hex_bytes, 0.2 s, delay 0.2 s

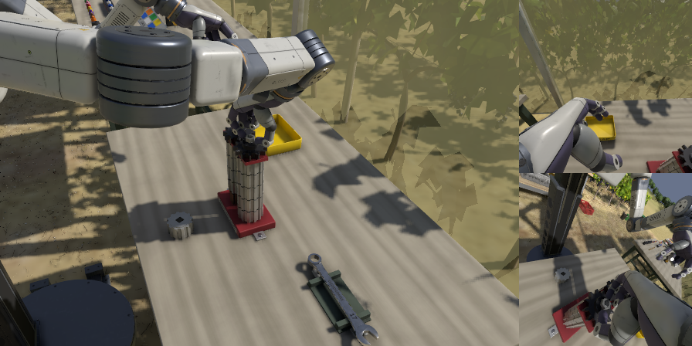R -11 459 704, 0 100 -1, -80 1 60, 13, tips 18 27 106, 18 66 108, 6 44 68, -10 42 60, -22 39 54. L -88 385 961, 35 82 -45, -79 0 -62, 72, tips 15 -3 124, 24 -90 125, 6 -90 125, -10 -40 66, -21 -39 60. Base. Camera 677, 1 61 79, 100 -1 0

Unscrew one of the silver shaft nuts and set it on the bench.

8027F080281780EC5BDD68008008008008008008008008008008008008017FA81F8008008008008008003FB800800800800800800800800800800800800800800800800800800
